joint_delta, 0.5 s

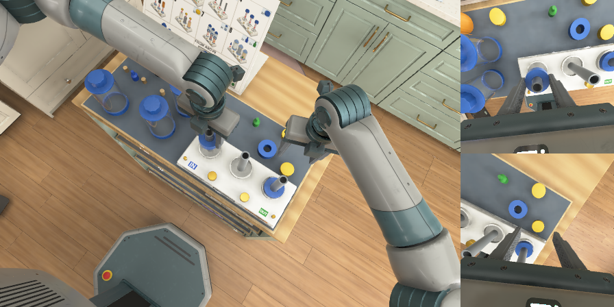R joints 82 37 -81 96 84 -94 38, 639 -200 132, 0 0 -100, 34 -94 0, 75. L joints 97 18 -102 105 94 -79 85, 548 17 139, -1 1 -100, 0 -100 -1, 54. Torso joints 805. Base. Camera 350 -139 785, 28 13 -95, 55 -83 5

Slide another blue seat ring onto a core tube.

R500500500501500500501500 L439495471491430538509490 B500500500
